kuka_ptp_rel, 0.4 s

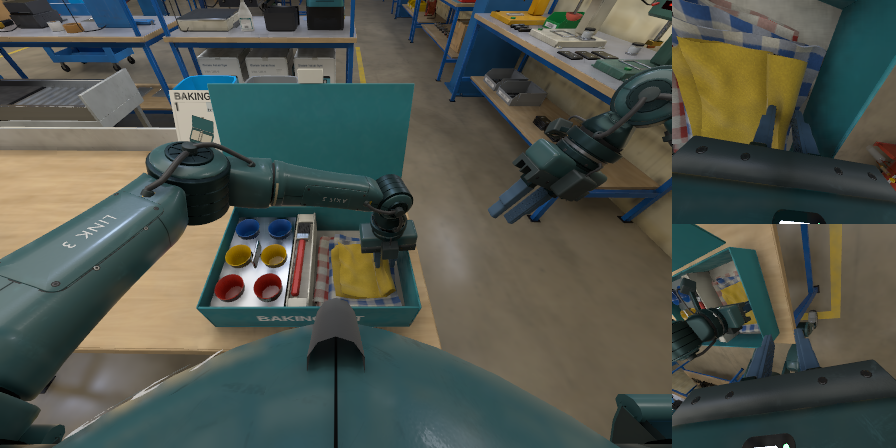R joints 98 74 -95 106 -68 81 -149, 414 -299 229, -2 38 -93, -1 -93 -38, 29. L joints 81 -6 -107 71 -92 67 -101, 430 -115 45, 0 -9 -100, 2 -100 9, 23. Torso joints 424. Base. Head 0 49. Camera 107 0 549, 66 0 -75, 0 -100 0

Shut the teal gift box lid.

L: PTP_REL {A1 0.60, A2 0.60, A3 1.37, A4 1.18, A5 0.42, A6 -0.66, A7 0.17}
L: GRIP(21.5)
